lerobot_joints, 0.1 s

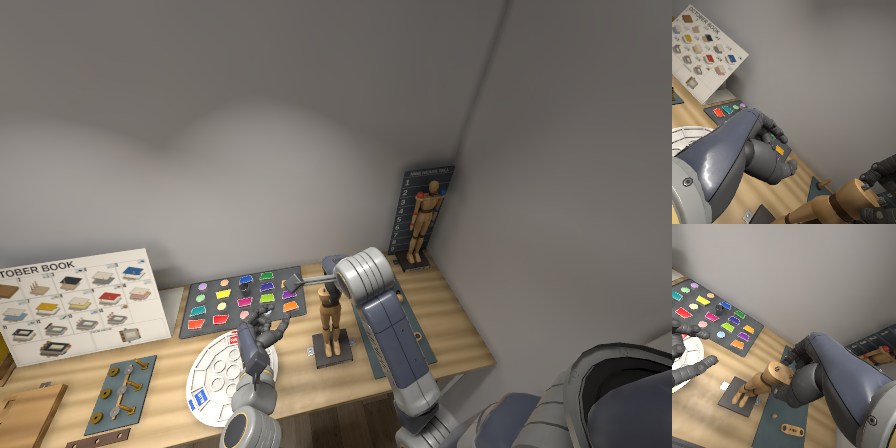R joints -25 16 2 118 -11 -98 20, 437 -76 1110, -1 8 -100, 100 -2 -1, 15, tips 15 25 124, 15 66 125, 6 45 63, -10 42 56, -22 42 51. L joints 10 -29 -33 111 -72 -22 138, 428 50 1078, 72 -61 -34, -65 -76 0, 17, tips 15 -24 124, 15 -69 126, 6 -43 75, -10 -40 66, -22 -39 60. Torso joints 768. Base. Camera 113 -18 1634, 71 -16 -69, -21 -98 0
{"right_j1.pos": -24.9, "right_j2.pos": 16.0, "right_j3.pos": 2.2, "right_j4.pos": 118.0, "right_j5.pos": -10.9, "right_j6.pos": -98.4, "right_j7.pos": 20.2, "right_grip.pos": 16, "right_thumb_x.pos": 14.8, "right_thumb_y.pos": 25.5, "right_thumb_z.pos": 124.4, "right_index_x.pos": 15.2, "right_index_y.pos": 66.3, "right_index_z.pos": 125.3, "right_middle_x.pos": 6.5, "right_middle_y.pos": 44.7, "right_middle_z.pos": 62.9, "right_ring_x.pos": -9.9, "right_ring_y.pos": 42.2, "right_ring_z.pos": 56.1, "right_little_x.pos": -21.9, "right_little_y.pos": 42.1, "right_little_z.pos": 50.6, "left_j1.pos": 9.6, "left_j2.pos": -29.4, "left_j3.pos": -32.8, "left_j4.pos": 111.4, "left_j5.pos": -72.2, "left_j6.pos": -22.3, "left_j7.pos": 137.7, "left_grip.pos": 17, "left_thumb_x.pos": 15.1, "left_thumb_y.pos": -24.4, "left_thumb_z.pos": 124.3, "left_index_x.pos": 15.4, "left_index_y.pos": -69.0, "left_index_z.pos": 125.7, "left_middle_x.pos": 6.4, "left_middle_y.pos": -43.4, "left_middle_z.pos": 74.7, "left_ring_x.pos": -9.7, "left_ring_y.pos": -40.5, "left_ring_z.pos": 66.3, "left_little_x.pos": -21.6, "left_little_y.pos": -39.0, "left_little_z.pos": 59.8, "t1.pos": 767.6, "forward.pos": 0.0, "left.pos": 0.0, "turn_left.pos": 0.0}

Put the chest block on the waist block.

{"right_j1.pos": -24.9, "right_j2.pos": 15.9, "right_j3.pos": 2.2, "right_j4.pos": 117.9, "right_j5.pos": -10.8, "right_j6.pos": -98.3, "right_j7.pos": 20.2, "right_grip.pos": 13, "right_thumb_x.pos": 14.8, "right_thumb_y.pos": 24.3, "right_thumb_z.pos": 124.5, "right_index_x.pos": 15.2, "right_index_y.pos": 67.2, "right_index_z.pos": 125.3, "right_middle_x.pos": 6.5, "right_middle_y.pos": 44.7, "right_middle_z.pos": 62.8, "right_ring_x.pos": -10.4, "right_ring_y.pos": 41.7, "right_ring_z.pos": 56.7, "right_little_x.pos": -21.5, "right_little_y.pos": 42.2, "right_little_z.pos": 50.5, "left_j1.pos": 9.6, "left_j2.pos": -29.3, "left_j3.pos": -32.8, "left_j4.pos": 111.3, "left_j5.pos": -72.2, "left_j6.pos": -22.4, "left_j7.pos": 137.7, "left_grip.pos": 18, "left_thumb_x.pos": 15.2, "left_thumb_y.pos": -24.4, "left_thumb_z.pos": 124.3, "left_index_x.pos": 15.3, "left_index_y.pos": -69.3, "left_index_z.pos": 125.7, "left_middle_x.pos": 6.4, "left_middle_y.pos": -43.4, "left_middle_z.pos": 74.8, "left_ring_x.pos": -9.8, "left_ring_y.pos": -40.5, "left_ring_z.pos": 66.4, "left_little_x.pos": -21.5, "left_little_y.pos": -39.0, "left_little_z.pos": 59.9, "t1.pos": 767.6, "forward.pos": -0.2, "left.pos": 0.0, "turn_left.pos": 0.0}
